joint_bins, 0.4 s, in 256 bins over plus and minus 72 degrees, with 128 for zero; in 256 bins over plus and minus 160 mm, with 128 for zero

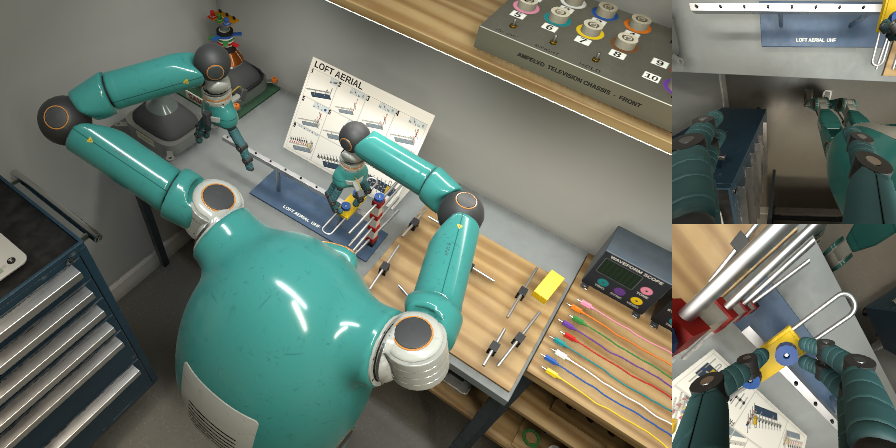R joints 105 11 -72 78 90 -91 -59, 398 145 150, 0 0 -100, -84 54 0, 32, tips 0 -25 145, 12 24 146, -12 23 147. L joints 94 130 -51 135 -50 100 -55, 215 377 334, 0 0 -100, 0 -100 0, 126, tips 0 75 145, 12 -74 147, -12 -74 147. Torso joints 465. Base. Camera -361 -315 1186, 52 34 -78, 60 -80 6

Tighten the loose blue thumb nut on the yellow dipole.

128 128 128 128 128 128 43 64 128 128 128 128 128 128 128 128 128 128 128 128 128 128 128 128 255 128 128 128 128 128 128 128 128 128 128 128 128 128
